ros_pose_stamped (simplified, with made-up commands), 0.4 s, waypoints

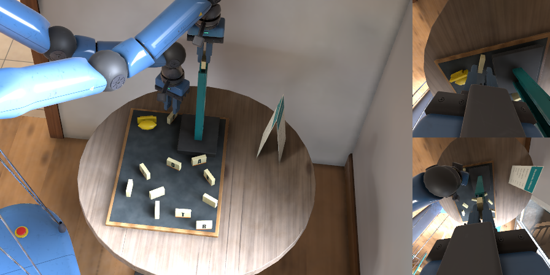R 690 -2 364, 0 0 -100, 91 -41 0, 11. L 633 93 76, 0 0 -100, 64 -77 0, 21. Base. Camera 191 -1161 1577, 26 57 -78, 93 -35 5
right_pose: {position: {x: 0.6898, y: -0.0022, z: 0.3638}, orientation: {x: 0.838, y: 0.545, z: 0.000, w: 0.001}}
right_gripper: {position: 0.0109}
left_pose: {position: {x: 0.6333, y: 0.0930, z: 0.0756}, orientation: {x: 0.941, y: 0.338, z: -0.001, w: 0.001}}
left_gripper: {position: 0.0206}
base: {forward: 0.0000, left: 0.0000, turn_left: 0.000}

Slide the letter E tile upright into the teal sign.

right_pose: {position: {x: 0.6891, y: -0.0022, z: 0.3473}, orientation: {x: 0.839, y: 0.545, z: 0.000, w: 0.001}}
right_gripper: {position: 0.0000}
left_pose: {position: {x: 0.6350, y: 0.0930, z: 0.0448}, orientation: {x: 0.941, y: 0.340, z: -0.001, w: 0.000}}
base: {forward: 0.0000, left: 0.0002, turn_left: 0.000}
